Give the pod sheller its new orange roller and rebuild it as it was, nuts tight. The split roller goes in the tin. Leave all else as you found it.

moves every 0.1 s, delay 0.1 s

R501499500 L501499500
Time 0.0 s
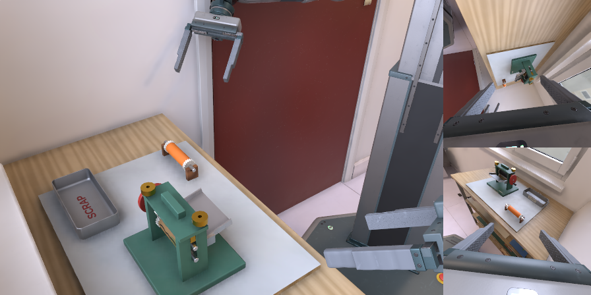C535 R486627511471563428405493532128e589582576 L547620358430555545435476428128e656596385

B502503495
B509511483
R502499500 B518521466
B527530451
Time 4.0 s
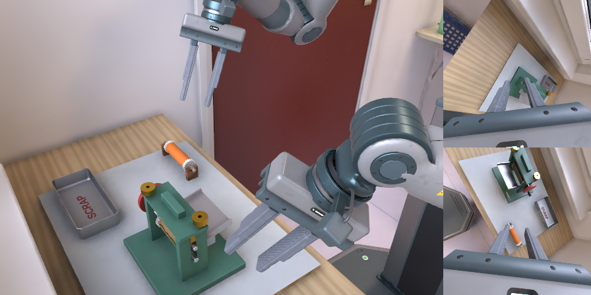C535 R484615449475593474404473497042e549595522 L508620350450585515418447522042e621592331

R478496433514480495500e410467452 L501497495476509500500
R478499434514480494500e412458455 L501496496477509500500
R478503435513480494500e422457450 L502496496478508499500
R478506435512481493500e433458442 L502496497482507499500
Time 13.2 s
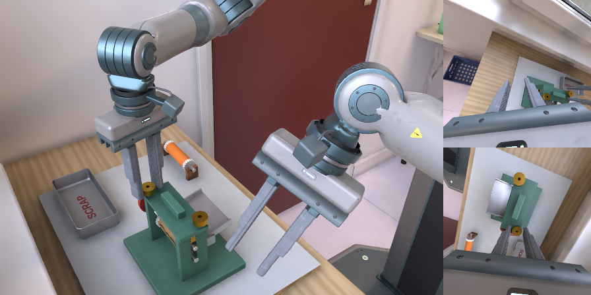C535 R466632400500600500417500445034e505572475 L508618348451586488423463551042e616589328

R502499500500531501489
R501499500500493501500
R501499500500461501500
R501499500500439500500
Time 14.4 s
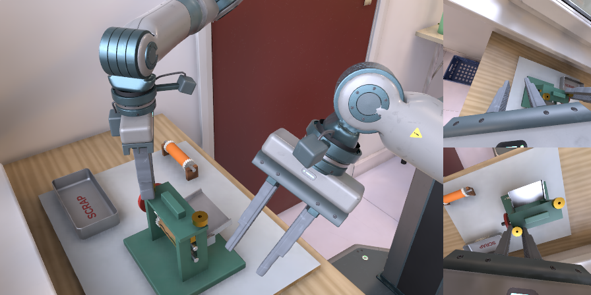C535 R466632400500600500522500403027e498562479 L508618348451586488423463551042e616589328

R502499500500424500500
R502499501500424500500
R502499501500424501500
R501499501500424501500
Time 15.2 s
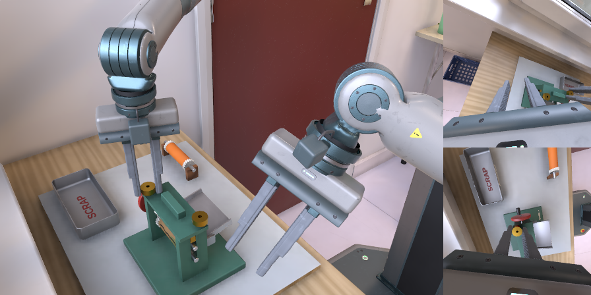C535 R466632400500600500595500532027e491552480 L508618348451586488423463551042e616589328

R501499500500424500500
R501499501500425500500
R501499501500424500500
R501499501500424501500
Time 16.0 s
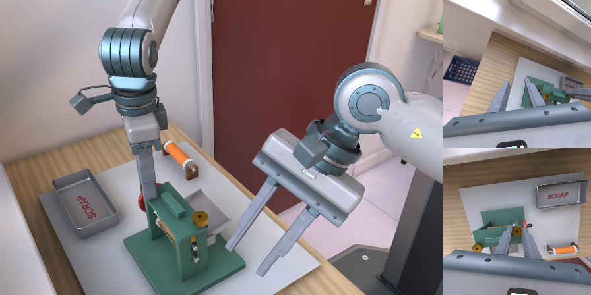C535 R466632400500600500450500587027e487542479 L508618348451586488423463551042e616589328

hold
hold
R501500500500496500500
hold
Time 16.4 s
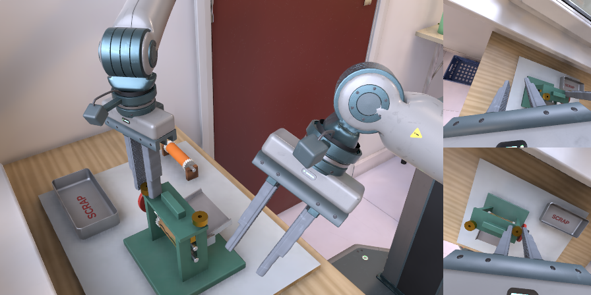C535 R466632400500600500423500564027e486541479 L508618348451586488423463551042e616589328

hold
hold
R501500501500523500510
R501500501500546500506
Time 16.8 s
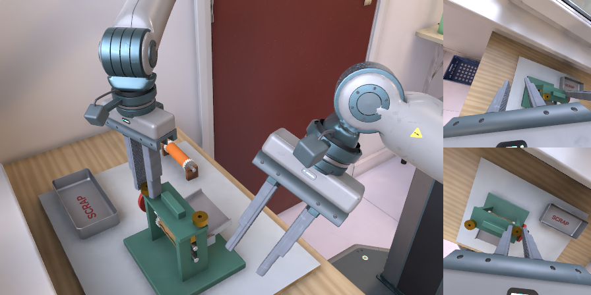C535 R466632400500600500423500564027e486541479 L508618348451586488423463551042e616589328

R501499501500565500500
R501499500500572500500e504509498
R501498500500574500500
R501498500500575500500
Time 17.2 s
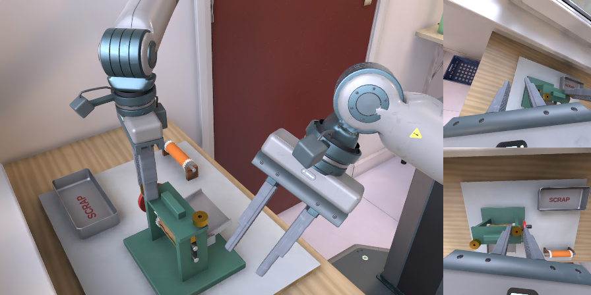C535 R466632400500600500469500595033e487544480 L508618348451586488423463551042e616589328

R501499501500576500500
R501499500500576500500
R501499500500576500500
R501499500500575500500
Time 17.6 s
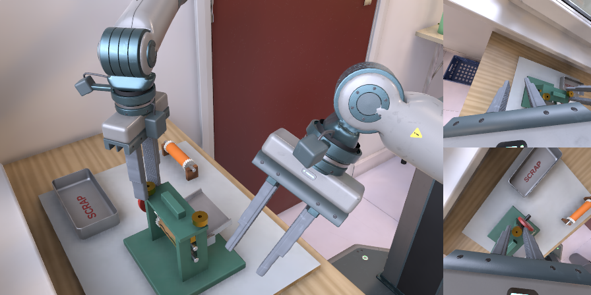C535 R466632400500600500549500587033e489547480 L508618348451586488423463551042e616589328

R501499500500575500500e506513497
R501499501500575500500
R501499500500575500500
R502499500500575500500
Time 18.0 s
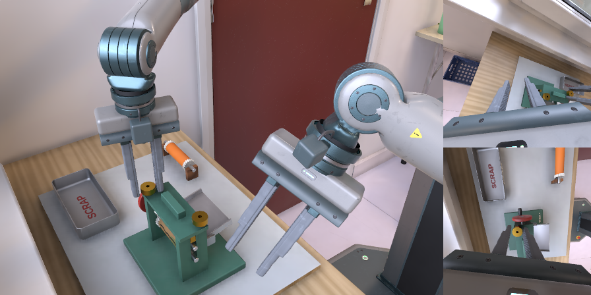C535 R466632400500600499597500523033e491552481 L508618348451586488423463551042e616589328

R501499500500576500500
R502499501500576500500
R501499500500576500500e510515494
R501499501500575500500
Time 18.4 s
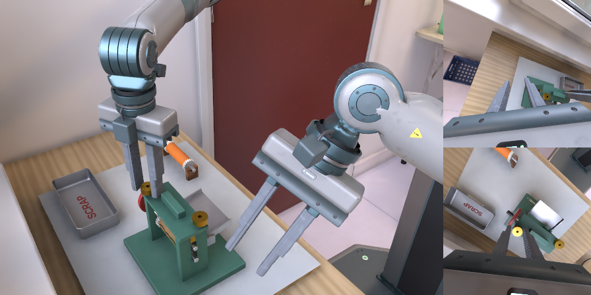C535 R466632400500600499583500444033e494557480 L508618348451586488423463551042e616589328

R501499500500575500500
R501499500500575500500
R501499500500575500500
R501499501500575500500e512517491
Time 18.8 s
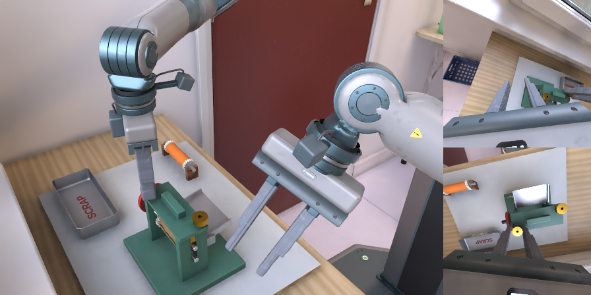C535 R466632400500600500504500400033e499564479 L508618348451586488423463551042e616589328

R501500501500575500500
R501499500500576500500
R501499500500576500500
R502499500500572500500e516517488
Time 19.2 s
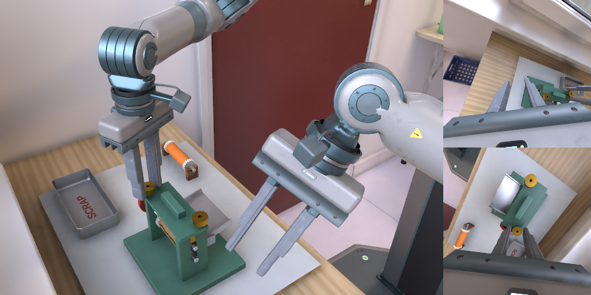C535 R466632400500600500437500422033e502568477 L508618348451586488423463551042e616589328

R502499500500555500500
R502499500500530500489
R501499500500493501500
R501499501500461501500
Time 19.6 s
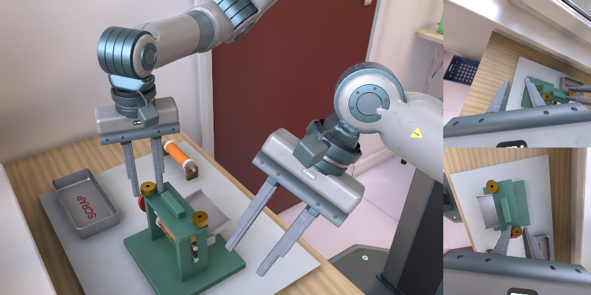C535 R466632400501600500403500476027e506573474 L508618348451586488423463551042e616589328

R501499501500439501500
R501499501500429500500e482479507
R501499501500425500500
R501499500500424500500
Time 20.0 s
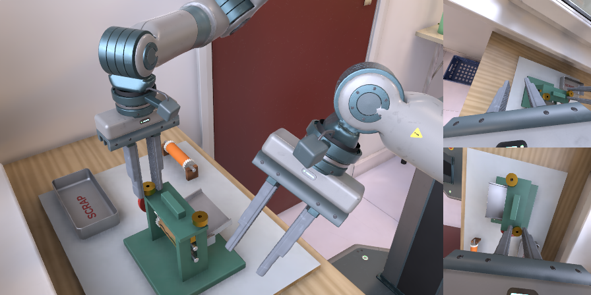C535 R466632400500600500427500432027e503570476 L508618348451586488423463551042e616589328

R501499500500424501500
R501499500500424501500
R501499500500424501500
R501499500500424500500e486480501
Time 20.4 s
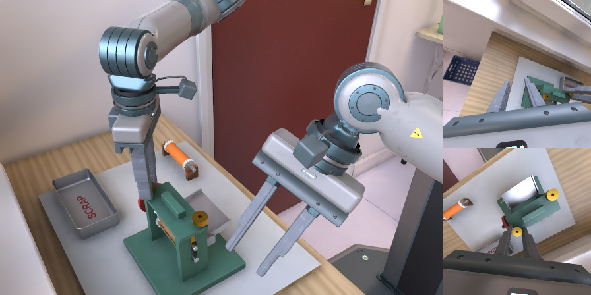C535 R466632400500600500512500401027e497562479 L508618348451586488423463551042e616589328

R501499500500424500500
R501499500500424500500
R501499500500424501500
R501499500500424501500
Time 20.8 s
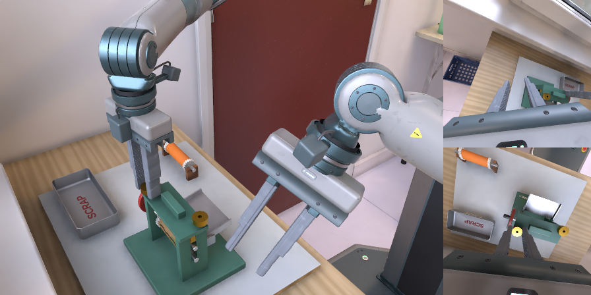C535 R466632400500600500575500434027e494557480 L508618348451586488423463551042e616589328

R501499500500424501500
R501499500500424501500
R501499500500424501500e492483497
R501499500500424501500
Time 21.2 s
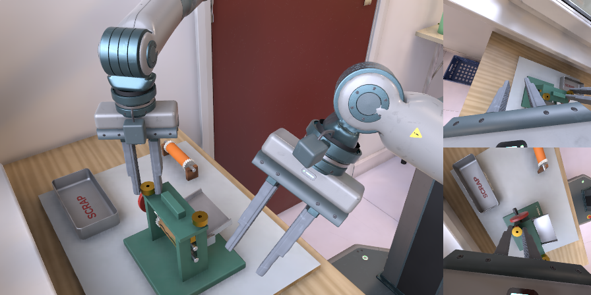C535 R466632400500600500598500522027e491551480 L508618348451586488423463551042e616589328

R502499500500424500500
R502499500500424500500 L501500500
R502499500500424500500
R502499500500424501500
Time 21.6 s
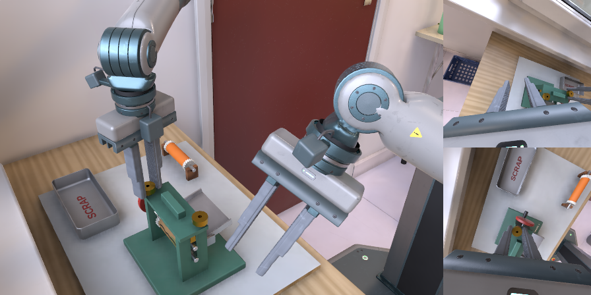C535 R466632400500600500550500587027e489547480 L508618348451586488423463551042e616589328

R502499500500424501500
R502499500500424500500e494486495
R502499500500424500500
R502499500500428500500
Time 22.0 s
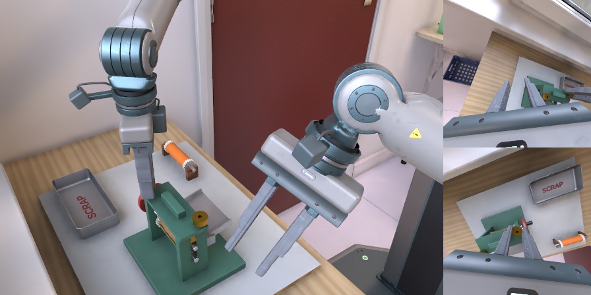C535 R466632400500600500479500598027e487544480 L508618348451586488423463551042e616589328

R502499500500447500500
hold
hold
R502499501500496500500
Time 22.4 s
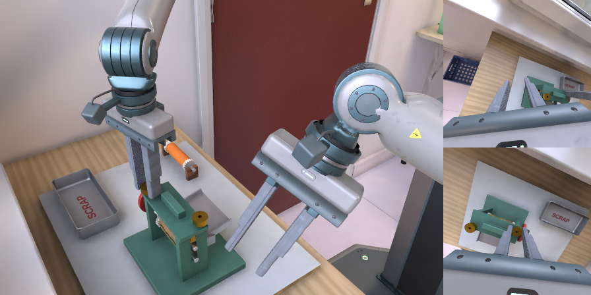C535 R466632400500600500425500566027e486540479 L508618348451586488423463551042e616589328

hold
hold
hold
R501499501500523500510
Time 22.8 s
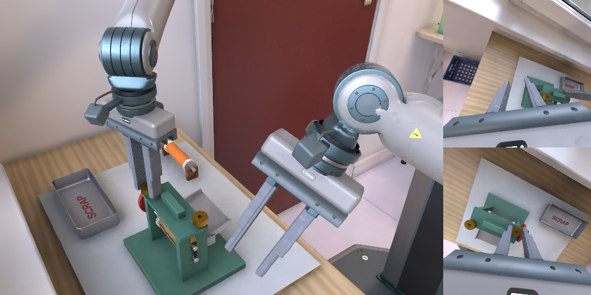C535 R466632400500600500422500563027e486540480 L508618348451586488423463551042e616589328

R501499501500547500506
R500499500500565500500
R500499500500573500500
R500499500500574500500e504510498
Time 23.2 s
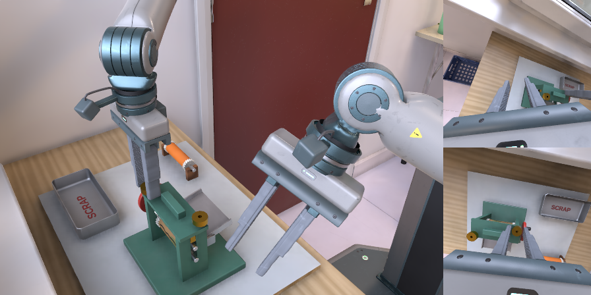C535 R466632400500600500460500591033e487543480 L508618348451586488423463551042e616589328

R500499500500575500500
R501499501500575500500
R502499500500576500500
R501498500500576500500
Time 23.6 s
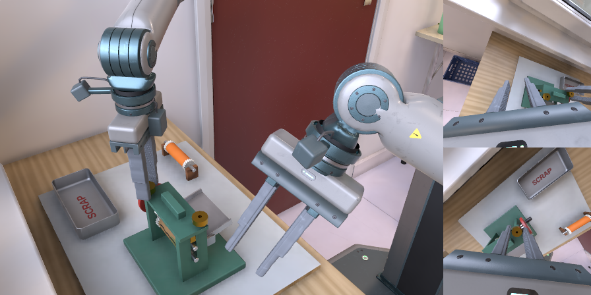C535 R466632400500600500530500595033e488546480 L508618348451586488423463551042e616589328

R501499500500575500500
R500499500500575500500e507512497
R501499501500575500500
R501499500500576500500
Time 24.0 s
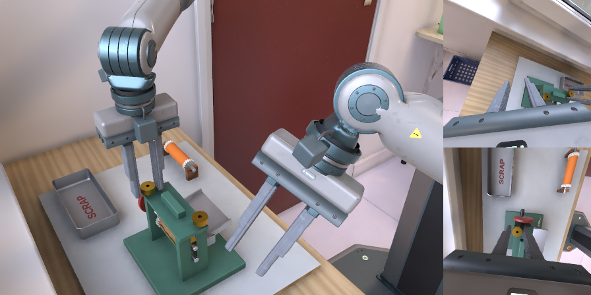C535 R466632400500600500590500543033e490550481 L508618348451586488423463551042e616589328

R502499501500576500500
R502499500500575500500
R502499500500575500500
R501499500500575500500e508515494
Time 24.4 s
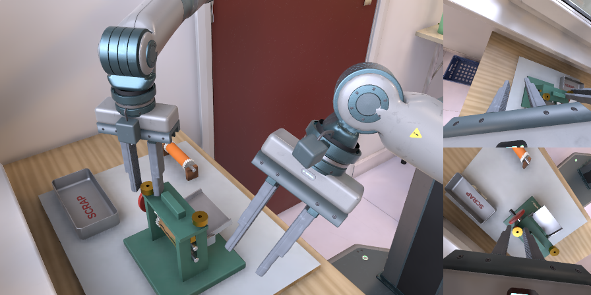C535 R466632400500600500592500462033e493555481 L508618348451586488423463551042e616589328

R501499501500575500500
R501499501500575500500
R501499501500575500500
R501499500500576500500
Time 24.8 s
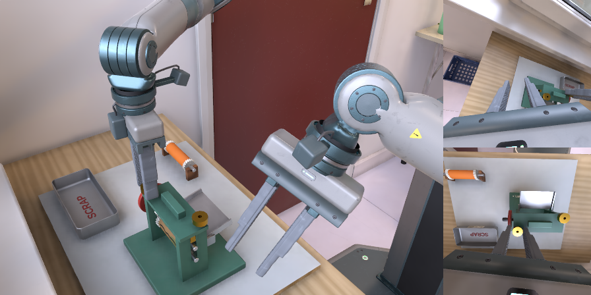C535 R466632400500600500525500403033e497562479 L508618348451586488423463551042e616589328

R501499500500576500500e513517491
R501499500500576500500
R501499500500575500500
R502499500500575500500
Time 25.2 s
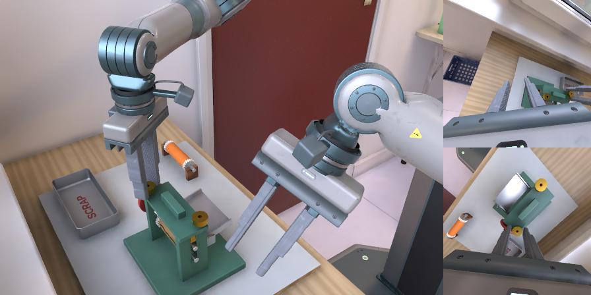C535 R466632400500600500454500411033e500566478 L508618348451586488423463551042e616589328

R502499500500572500500e515517489
R502499500500555500500
R502499500500530501489
R501499500500493501500
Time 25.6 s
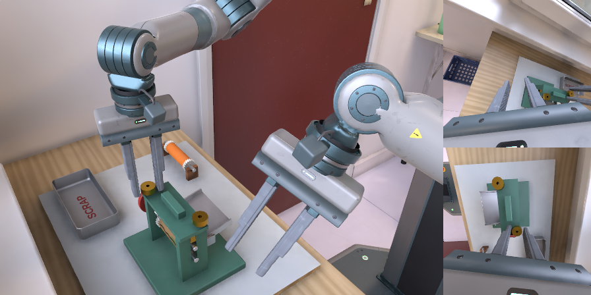C535 R466632400500600500404500473033e506572475 L508618348451586488423463551042e616589328

R501499501500461501500
R501499501500439500500
R501499501500429500500
R501499501500425500500e483478506
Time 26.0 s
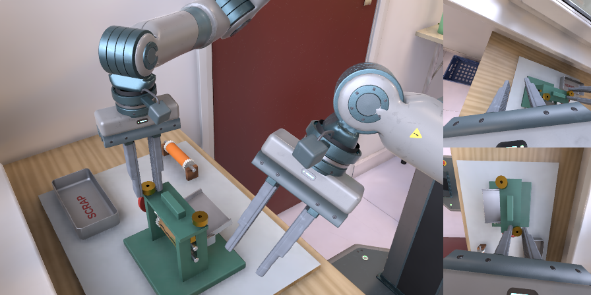C535 R466632400500600500421500439027e503569477 L508618348451586488423463551042e616589328

R501499500500424500500
R501499500500424501500
R501499500500424501500
R501499500500424501500
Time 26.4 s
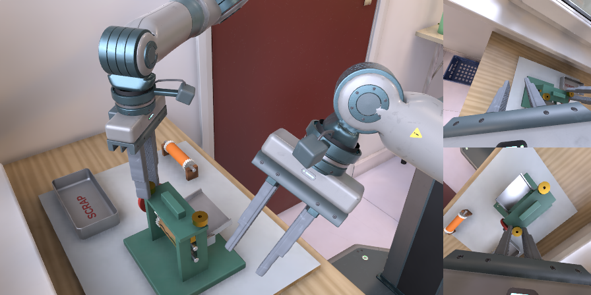C535 R466632400500600500481500402027e499564479 L508618348451586488423463551042e616589328

R501499500500424500500
R501499500501424500500e488481500
R501499500501424500500
R501499500500424501500
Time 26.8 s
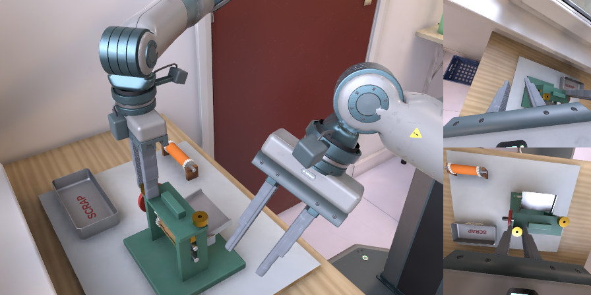C535 R466632400500600500560500420027e495558480 L508618348451586488423463551042e616589328

R501499500500424501500
R501499500500424500500
R501499500500424500500
R501499500500424500500e492483497
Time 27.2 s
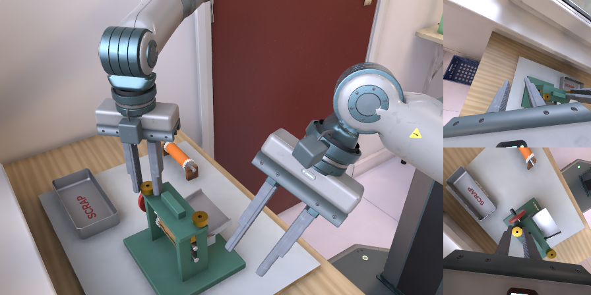C535 R466632400500600500600500491027e492553480 L508618348451586488423463551042e616589328

R501499500500424501500
R502499500500424501500
R502499500500424500500
R502499500500424500500
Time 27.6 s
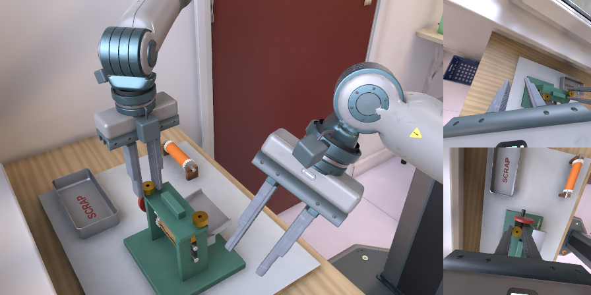C535 R466632400500600500566500575027e489547480 L508618348451586488423463551042e616589328

R502499500500424500500
R502499500500424500500
R502499500500424500500e495488496
R502499500500424500500
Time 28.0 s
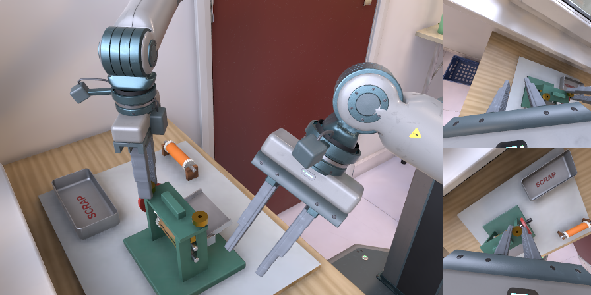C535 R466632400500600500500500600027e488544480 L508618348451586488423463551042e616589328

R502499500500428500500
R502499501500447500500
hold
hold
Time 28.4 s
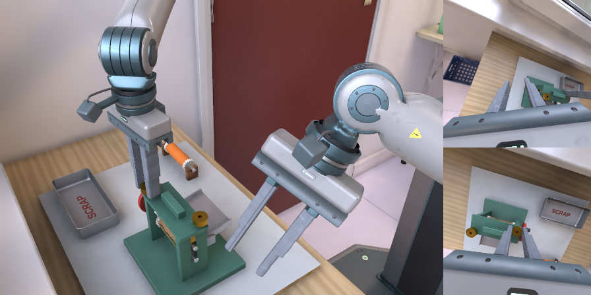C535 R466631400500600500430500571027e486541479 L508618348451586488423463551042e616589328

hold
hold
hold
R501499501500523500510
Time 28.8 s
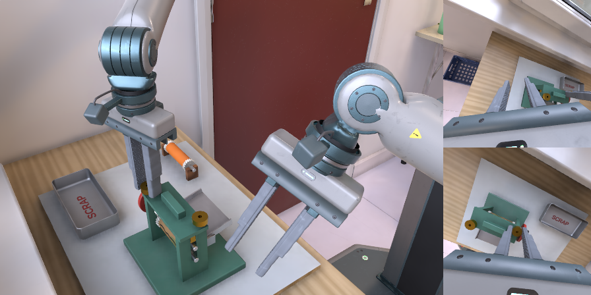C535 R466631400500600500423500563027e486540480 L508618348451586488423463551042e616589328

R501499501500546500507e502505497
R500499501500565500500
R500499500500572500500
R501499500500575500500
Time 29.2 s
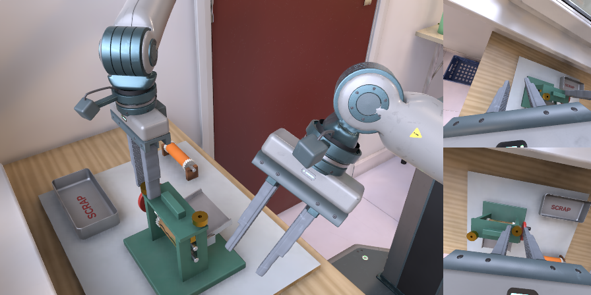C535 R466631400500600500451500587034e487541480 L508618348451586488423463551042e616589328

R501499500500575500500
R501498500500575500500
R501499500500575500500e505512498
R501499500500575500500
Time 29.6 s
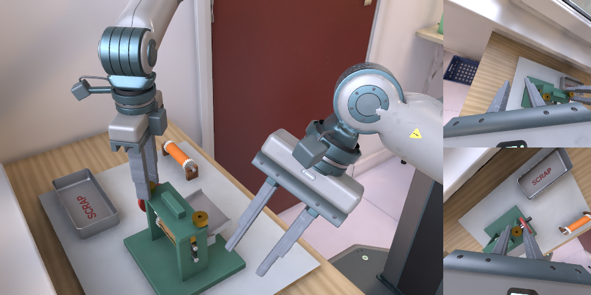C535 R466632400500600500530500595034e488546480 L508618348451586488423463551042e616589328

R501499501500576500500
R501499500500576500500
R501499501500576500500
R501499500500575500500e507513496
